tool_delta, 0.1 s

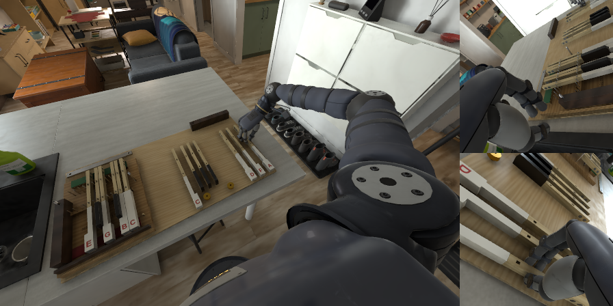R 80 558 511, -3 100 -2, -87 -4 -48, 6, tips 14 36 125, 24 57 126, 6 58 125, -10 40 60, -21 40 54. L -627 367 73, 17 96 24, -55 29 -78, 14, tips 15 -32 124, 23 -61 125, 6 -61 125, -10 -40 66, -21 -39 59. Base. Camera 1499, 0 79 62, 100 0 0

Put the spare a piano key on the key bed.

R500502491500500500494t502516494i498492497m500493497r500501498l500501498 L500500500500500500499t500499500i500500500m500500500r500500500l501500500 B500500500
